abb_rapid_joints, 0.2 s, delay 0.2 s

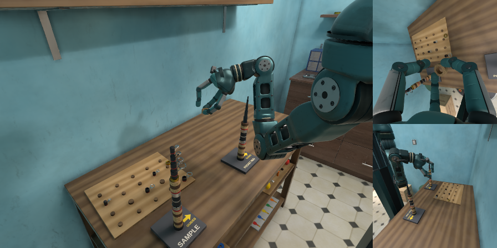R joints 47 33 123 76 -98 162, 480 -139 308, 47 39 -79, -70 -38 -60, 29, tips 0 -20 151, 20 12 151, -21 12 152. Torso joints 614. Base. Camera 110 446 625, 53 -69 -49, -80 -60 -3
MoveAbsJ [46.6,33.3,123.4,76.3,-98.1,162.2], vmax, fine, tool0;
g_MoveTo 28.8;
Set_thumb [0.0,-20.4,150.7];
Set_index [20.1,11.6,151.3];
Set_middle [-21.2,12.3,151.8];
Set_torso [613.6];
Set_base [0.0,0.0,0.0];

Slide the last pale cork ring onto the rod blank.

MoveAbsJ [59.9,40.4,121.0,84.2,-102.0,165.7], vmax, fine, tool0;
g_MoveTo 13.9;
Set_thumb [0.0,-20.1,150.6];
Set_index [15.7,9.0,149.5];
Set_middle [-16.0,9.7,149.8];
Set_base [0.2,0.0,0.0];
